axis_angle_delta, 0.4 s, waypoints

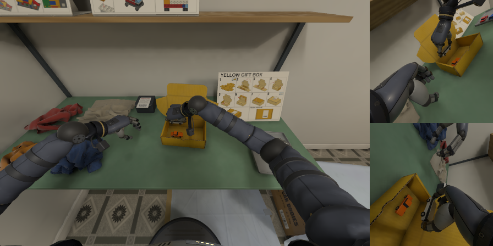R 600 46 110, 49 -6 -87, 12 99 0, 46, tips 15 5 124, 15 87 125, 7 45 63, -10 43 56, -22 42 51. L 499 236 132, 27 -19 -94, -77 54 -34, 36, tips 15 -21 124, 21 -73 126, 4 -72 125, -12 -73 121, -28 -75 110. Base. Head 0 46. Camera 131 -1 574, 70 0 -72, 0 -100 0

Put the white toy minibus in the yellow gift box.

right position: 1.1 -0.1 -3.2; gripper: 3.1; thumb: 0.0 1.3 0.0; index: 0.0 -1.2 0.0; middle: 0.0 0.0 0.0; ring: -0.1 0.0 0.1; little: 0.1 -0.1 0.1
left position: 0.0 0.1 0.0; gripper: 3.6; thumb: 0.0 0.0 0.0; index: -0.1 0.0 0.0; middle: 0.0 0.0 0.0; ring: 0.0 0.0 0.1; little: 0.0 0.0 0.0
base: 0.0 0.0 0.0
